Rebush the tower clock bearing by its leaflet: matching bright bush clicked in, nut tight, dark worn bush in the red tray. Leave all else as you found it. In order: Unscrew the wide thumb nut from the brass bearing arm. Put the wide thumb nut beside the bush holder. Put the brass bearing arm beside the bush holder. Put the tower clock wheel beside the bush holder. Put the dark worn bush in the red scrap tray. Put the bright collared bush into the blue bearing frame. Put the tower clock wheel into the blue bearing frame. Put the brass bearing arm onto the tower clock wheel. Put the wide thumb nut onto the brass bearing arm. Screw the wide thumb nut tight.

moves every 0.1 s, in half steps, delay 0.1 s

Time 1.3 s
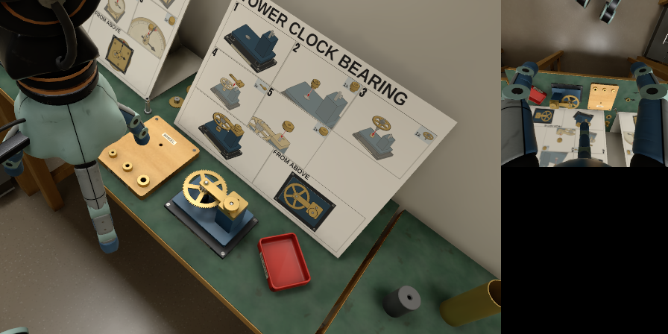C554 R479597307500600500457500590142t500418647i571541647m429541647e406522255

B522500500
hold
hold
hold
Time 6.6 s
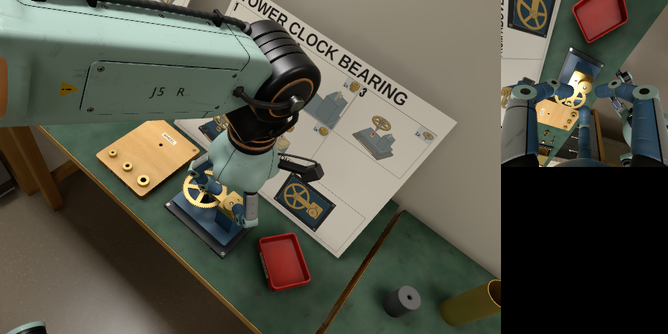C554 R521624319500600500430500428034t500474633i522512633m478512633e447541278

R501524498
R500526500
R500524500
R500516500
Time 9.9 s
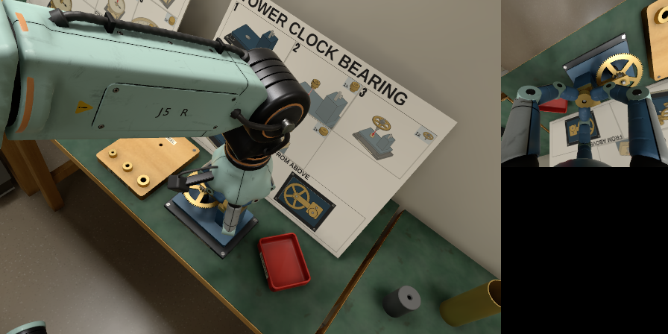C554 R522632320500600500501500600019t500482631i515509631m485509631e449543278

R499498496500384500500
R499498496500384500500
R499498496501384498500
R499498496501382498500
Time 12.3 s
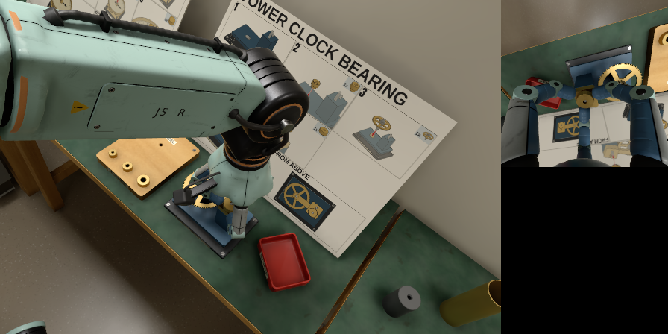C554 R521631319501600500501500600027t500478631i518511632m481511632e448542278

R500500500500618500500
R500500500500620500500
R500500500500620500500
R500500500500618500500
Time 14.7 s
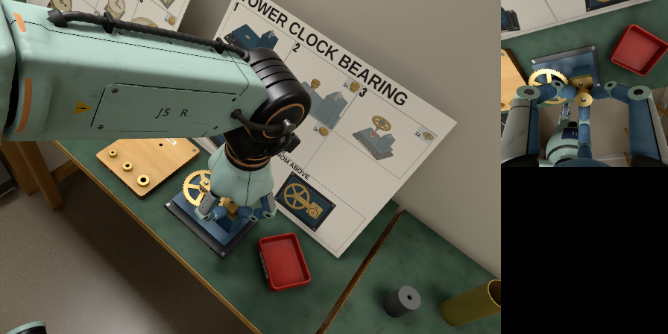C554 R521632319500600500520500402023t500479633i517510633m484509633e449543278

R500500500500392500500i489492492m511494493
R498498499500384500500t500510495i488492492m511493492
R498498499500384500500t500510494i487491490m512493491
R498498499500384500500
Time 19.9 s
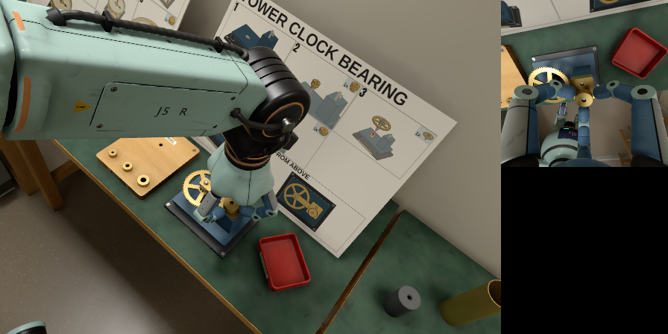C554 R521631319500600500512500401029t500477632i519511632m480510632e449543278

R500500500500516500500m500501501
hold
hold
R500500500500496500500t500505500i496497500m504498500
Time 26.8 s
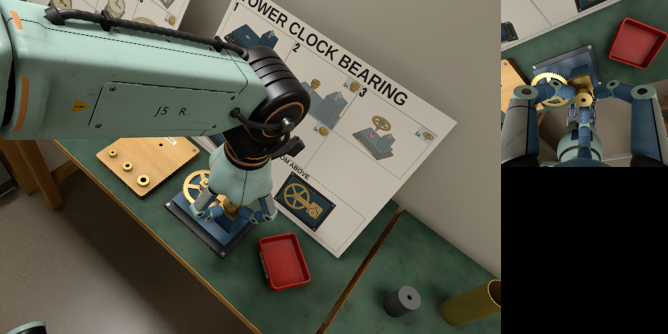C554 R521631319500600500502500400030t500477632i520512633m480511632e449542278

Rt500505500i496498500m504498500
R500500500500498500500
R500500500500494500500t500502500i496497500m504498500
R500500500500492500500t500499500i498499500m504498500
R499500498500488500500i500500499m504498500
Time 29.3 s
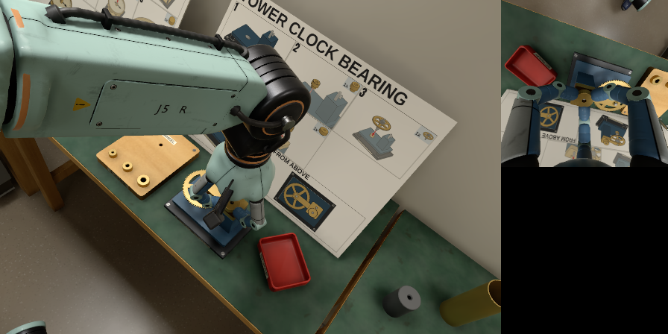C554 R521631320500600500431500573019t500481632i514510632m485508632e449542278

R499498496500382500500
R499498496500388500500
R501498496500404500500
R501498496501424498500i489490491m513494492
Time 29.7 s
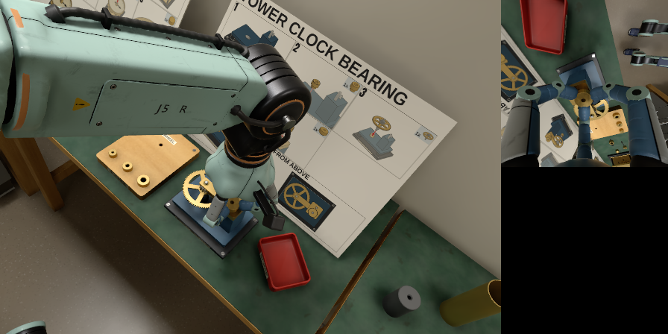C554 R521631319500600500400500496019t500480632i515509632m486508631e449543278

R501498496501458498500
hold
hold
R501496496
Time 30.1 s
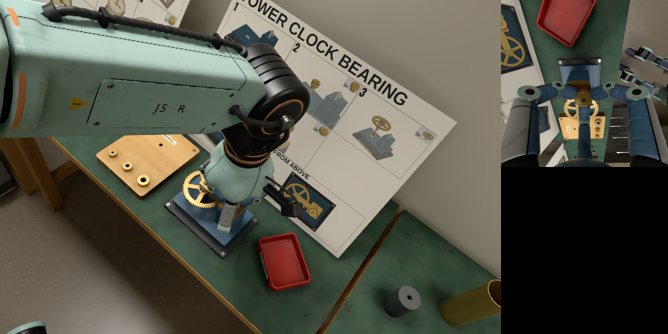C554 R521631319500600500405500470019t500480632i515508632m486508631e448542278

R501492496
R501486496
R501482498500504500500
R497486505500514500500t500510493m511495493
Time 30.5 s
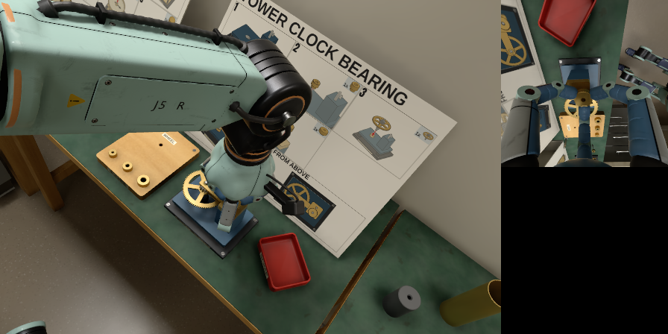C554 R521629319500600500405500470019t500480633i516508632m487508631e448542278

R489494518500528500500
R476502537500552500500
R463510554500576500500
R455516569500596500500
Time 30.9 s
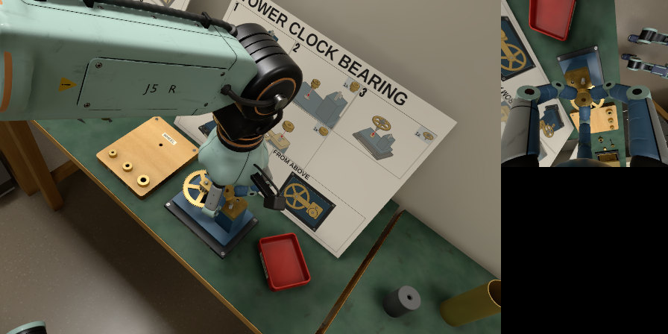C554 R517628325500600500400500500019t500480632i516508632m487508631e447541279

R451520574502608501500
R448524579502614501500
R446526579499616502500
R446530579499616502500
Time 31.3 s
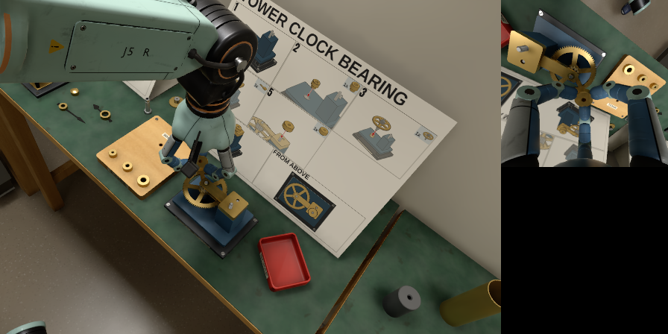C554 R506633341501600500430501571019t500480632i516508632m487508631e444542285

R448532579502616501500
R448534579502616499500i487491491m509494494
R448534577502614501500
R455532569502602501500
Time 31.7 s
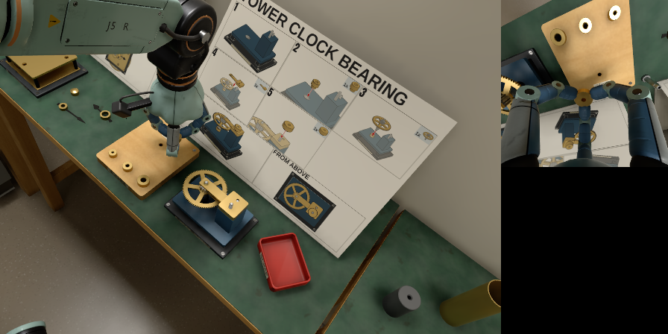C554 R495640358501600500509500600019t500480632i516508632m487508631e442546294

R459532559502590501500
R472528542502562501500
R483526524500538500500
R493524511500518500500
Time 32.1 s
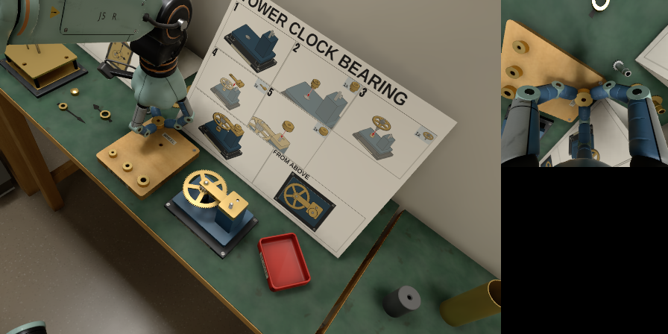C554 R487647370501600500562500578019t500480632i516508632m487508631e441552302

R499516504502504501500
R500508500
hold
R501500498500500500500
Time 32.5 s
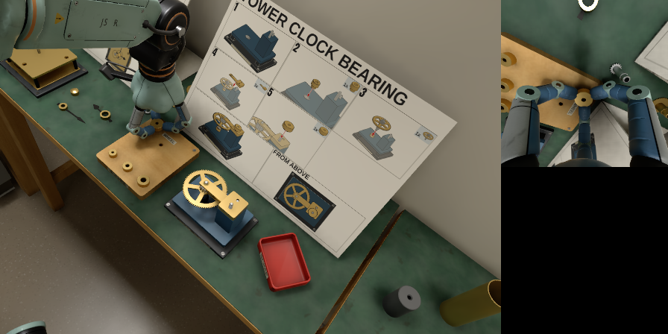C554 R486650370500600500566500575019t500480632i516508632m487508631e441553304

hold
R500500500
hold
Rt500508495i490493493m507495495
Rt500503499i496497498m503498499
R500498500t500499500i501500500m499501500
Rt500497500i503501500m498502500
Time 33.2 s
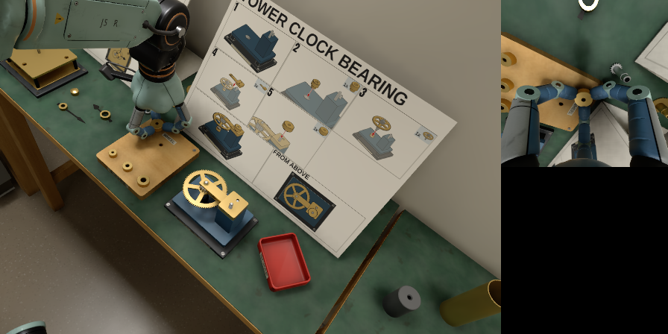C554 R486650370500600500566500575020t500480632i516508632m486507631e441553304

R500496500t500495499i504502499m496503499
R500494500t500487501i513508501m485509502
R501492498t500489502i511507502m487508503
R506484491499504502500t500493502
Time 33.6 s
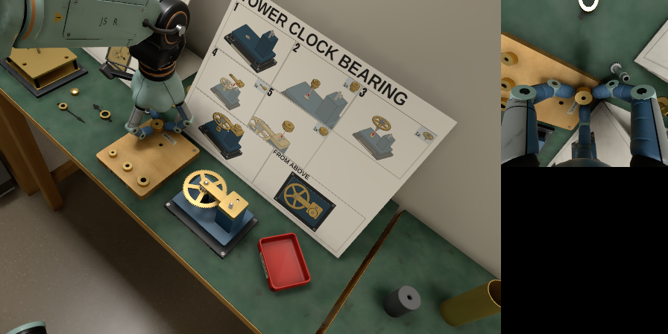C554 R486649370500600500566500575033t500473632i522511632m481511632e441553303

R516474479499506502500t500499501m496502501
R530466458500512500500i500501500
R543464439500518500500
R554462423500522500500
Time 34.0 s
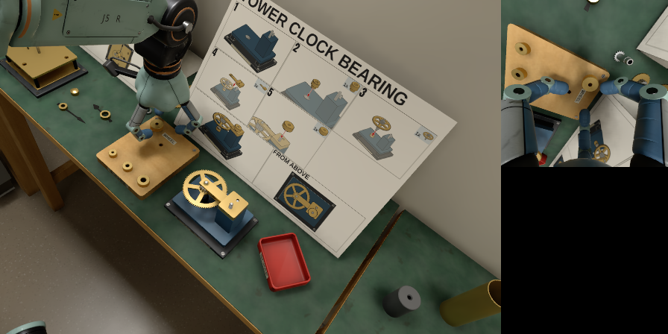C554 R490644366500600500570500572051t500466634i529516634m472517634e441550300

R560462415498524499500
R564462409498526499500
R563466411500526500500
R565470412500528500500
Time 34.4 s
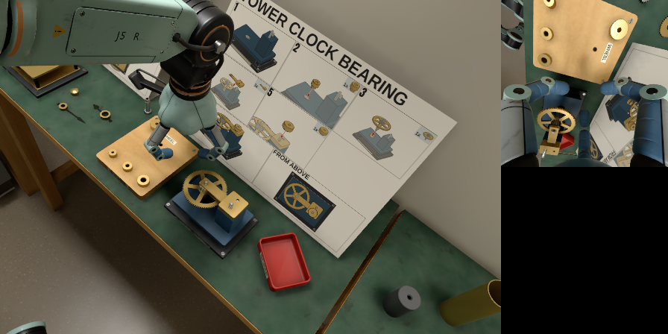C554 R503636348500600500581500558050t500467634i529517634m471517634e444545290

R563476413498526499500
R557482420498522499500
R549490434498520499500
R533500453498514499500
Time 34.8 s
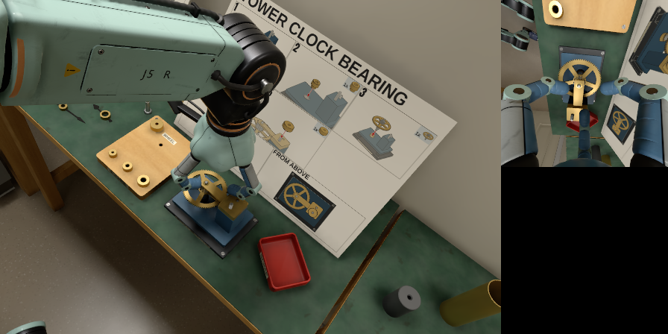C554 R516630329500600500591500541050t500467634i529517634m471517634e447543282

R520510472500508500500
R510518486
R503522497
R500518500
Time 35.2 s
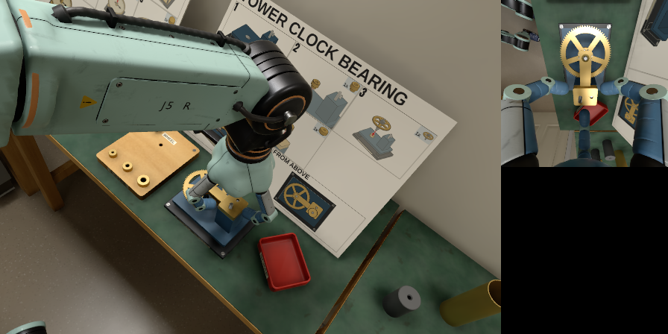C554 R521632322500600500594500534050t500467634i529517634m471517634e450544279

R500510500
hold
hold
hold
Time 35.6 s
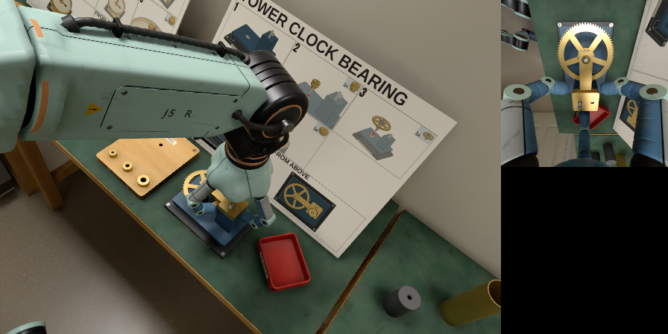C554 R522634321500600500594500534050t500467634i529517634m471517634e450544280

R500500500498502499500t500505498i496497498m504497498
R500502500
Ri496498499m504498499
Ri499500500m504498500
Rm500501500
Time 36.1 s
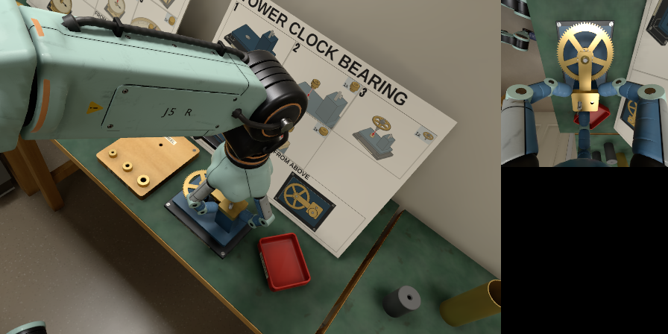C554 R522634321500600499594500534042t500471633i526515633m475514633e450545280

Rt500499501i495497498m504498498
Rt500503499i490494495m508495495
Rt500507497i486492492m513492493
hold
Rm512494494
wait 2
R498494499
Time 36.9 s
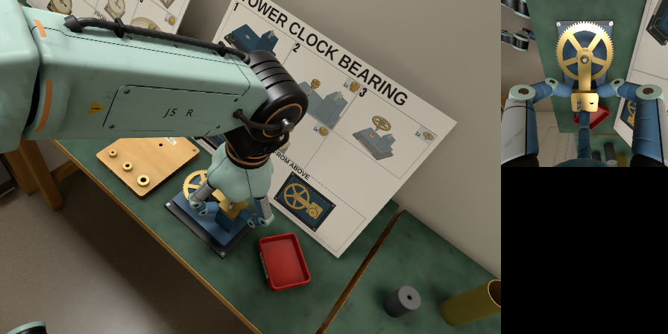C554 R522635322500600499594500534039t500472632i524514632m477513632e450545280

R498488499
R498470499
R498458501
R492464508500508500500
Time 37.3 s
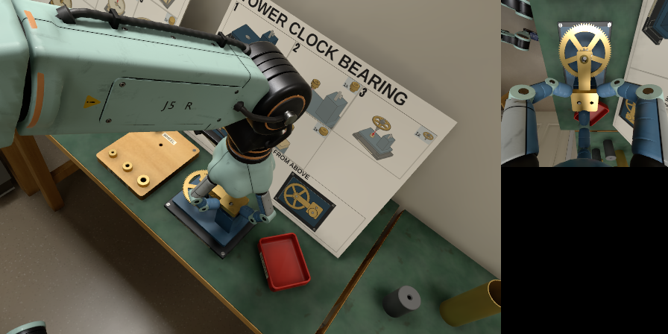C554 R522630322500600499594500534039t500472632i524514632m477513632e450544280

R485480517500516500500t500505498i489494495m510495495
R470496533500532500500t500503499i492496497m508497497
R458508549500546500500t500504498i491495496m508497496
R448520561500558500500t500505497i490495495m509496495
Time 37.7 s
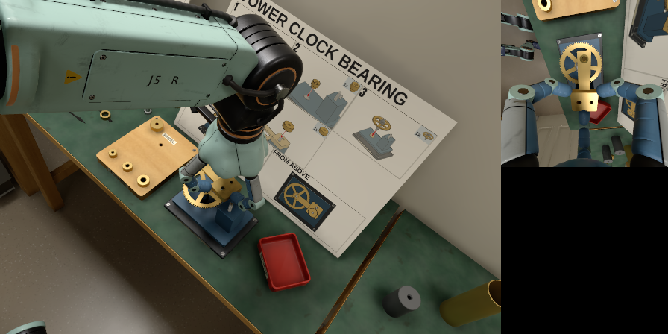C554 R517627327500600499599500516040t500471633i525514632m477513632e447542280

R440530569500566500500t500506497i488494494m511495495
R437538572500570500500t500507497
R440540569501566498500m511495494
R445544564502560501500
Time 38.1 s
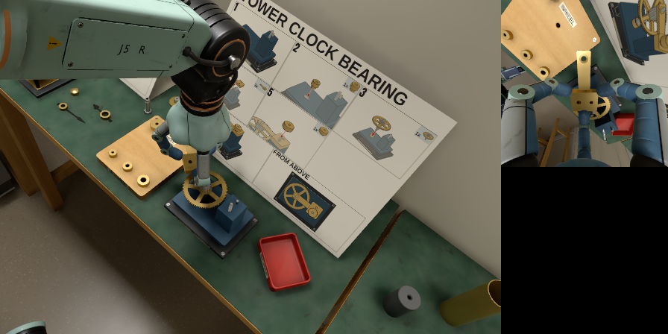C554 R504634342500600499595499468039t500472633i524513632m477513631e444543286

R452548555502554501500
R467548537500538500500
R480544521500522500500
R491540510502510501500
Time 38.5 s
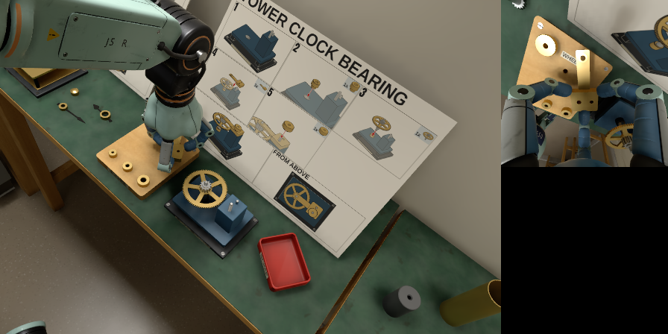C554 R495645352500600499578499438039t500471633i524514632m478513631e442546293

R497530503
R500516500
hold
Ri489492493m510495495
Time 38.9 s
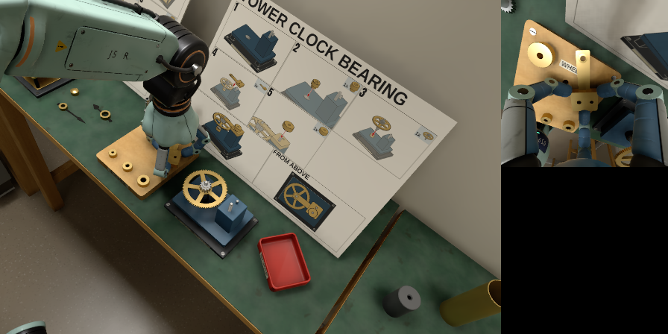C554 R494650353500600500576500436039t500472632i524514632m478513631e443548295

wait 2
Rt500503499i494496497m505497498
Rt500501500i499500500m501500500
R500500500t500498500i502501500m498501500
R500498500t500496501i503502501m497502500
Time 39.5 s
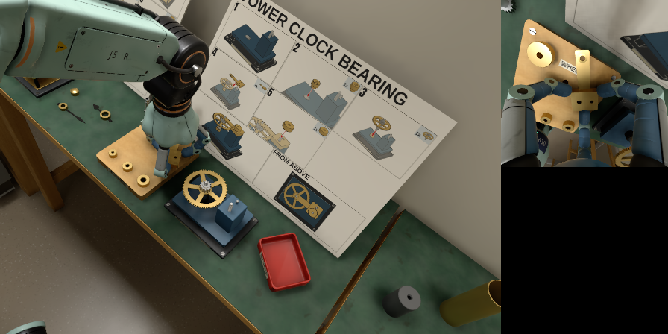C554 R494650353500600500576500436040t500471633i525515632m477513632e443548294

R500496500
R500494500
R500484500m498501501
R500474500i501500500m498501501
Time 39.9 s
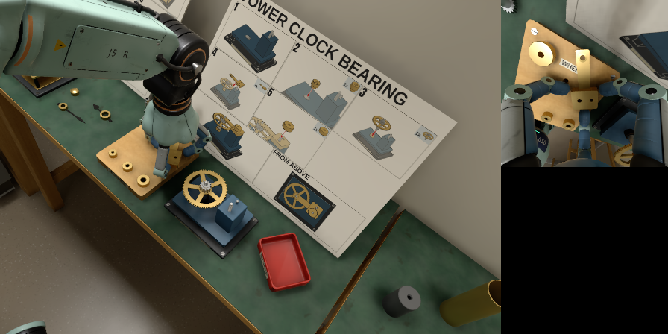C554 R494649353500600500577500436046t500467633i527516633m474515632e443547294

R503468497500490500500
R507464489500474500500
R513460481500452500500
R520462472500430500500
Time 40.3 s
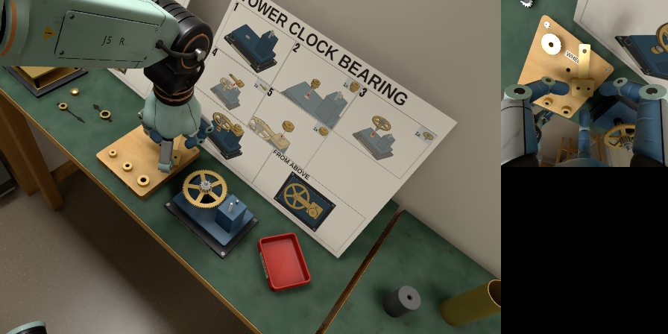C554 R495642351500600500585500447048t500467633i528516633m473516633e442545292

R526466464500410500500
R529472460500400500500
R532476459498392499500
R532482459498392499500
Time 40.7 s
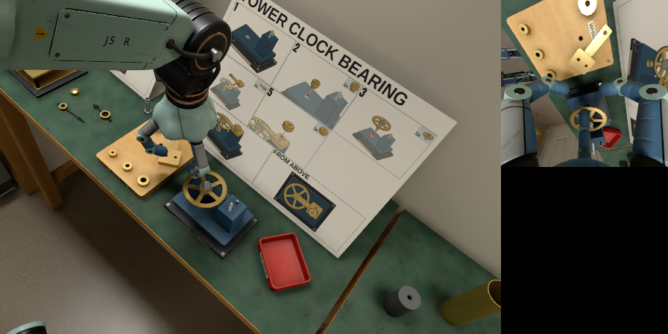C554 R501634343500600500599500513048t500467633i528516633m473516633e442542287

R530488458499394502500
R529490460499396502500
R529492462500402500500
R525494467500418500500
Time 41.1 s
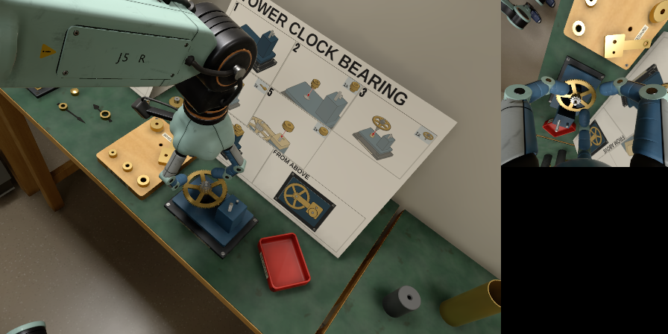C554 R508632335500600500560500580048t500467633i528516633m473516633e443541284

R516496477498442499500
R509498488498464499500
R503500495500482500500
hold
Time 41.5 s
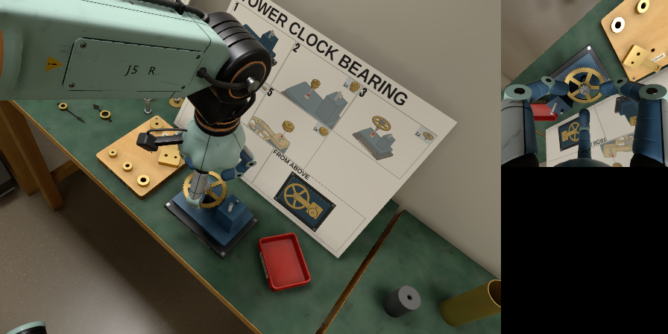C554 R511631330500600499525501597048t500467633i528516633m473516633e444541282

hold
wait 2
R501508502501500498500t500505499i496498500m504498500
R503516505
R501522504i495497500m504498500
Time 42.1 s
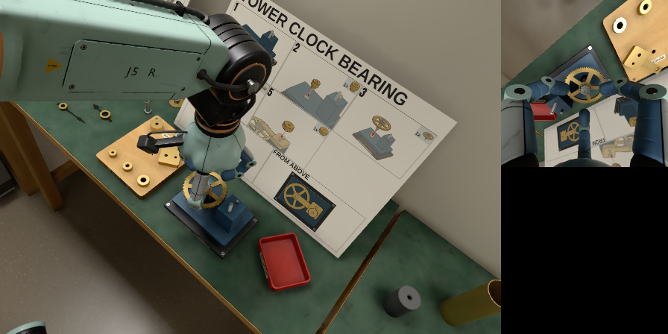C554 R511632330500600500525500597047t500468633i527516633m473515633e444541282

R501526502t500504500i495497500m504497500
R500522500t500506500i495497500m504497500
R500514500i495497500m504497500
Rt500504500i495497500m505498500
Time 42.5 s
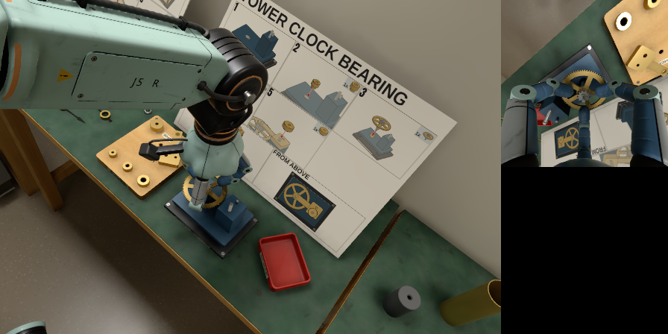C554 R512637331501600500525500597034t500475633i521512633m478512633e446542283

Rt500503500i495497500m505498500
Rt500503500i495497500m505498500
Rt500503500i495497500m504497500
Rt500504500i495497500m504497500
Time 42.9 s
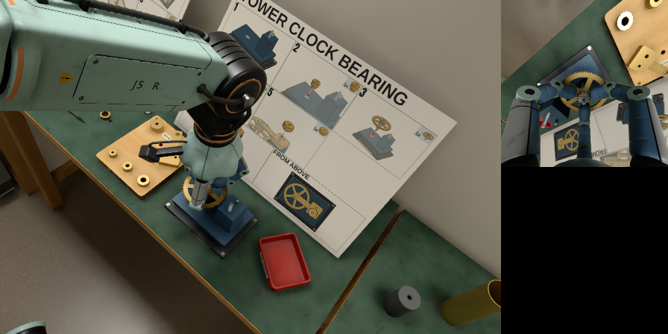C554 R511637331501600500525500597022t500479633i516509633m484510633e446542283

Rt500504500i495497500m504497500
Rt500504500i495497500m505497500
Rt500505500i499499500m505498500
Rt500503498i495497496m504498497
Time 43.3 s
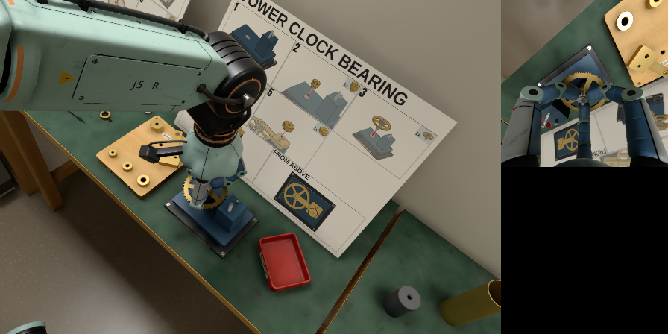C554 R511637331501600500525500597013t500483633i511506634m488507633e446542283

Rt500506495i490494491m509495492
Rt500507494i488493489m510493490
Rt500505496i491495493m508495494
hold
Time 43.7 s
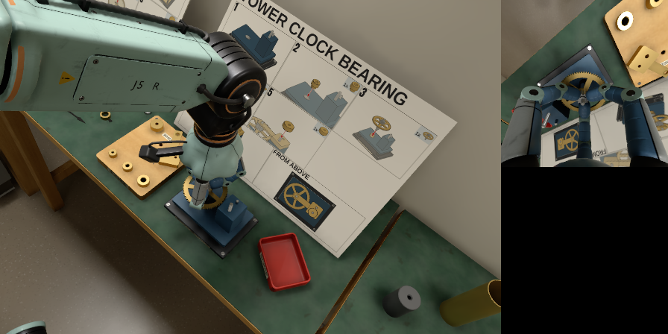C554 R511637331501600500525500597010t500485632i510506632m489506632e446543283

hold
R501496498
R501492498
R500482500
